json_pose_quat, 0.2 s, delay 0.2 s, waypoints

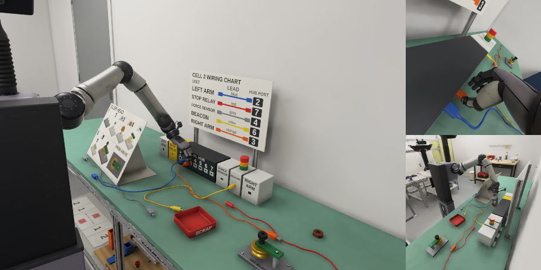R 101 -651 74, 3 -22 -97, -98 -22 2, 26, tips 12 20 104, 18 59 105, 3 59 105, -11 59 102. Base. Camera -904 -38 585, 78 -54 -32, -56 -83 4
{"arm": {"position": [0.101, -0.651, 0.074], "rotation": [0.078, 0.777, -0.619, 0.082], "gripper": 0.026, "thumb": [0.012, 0.020, 0.104], "index": [0.018, 0.059, 0.105], "middle": [0.003, 0.059, 0.105], "ring": [-0.011, 0.059, 0.102]}, "base": [0.000, 0.000, 0.000]}

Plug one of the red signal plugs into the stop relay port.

{"arm": {"position": [0.051, -0.650, 0.139], "rotation": [0.117, 0.825, -0.548, 0.067], "thumb": [0.013, 0.020, 0.104], "middle": [0.004, 0.059, 0.105]}, "base": [0.001, 0.000, 0.000]}
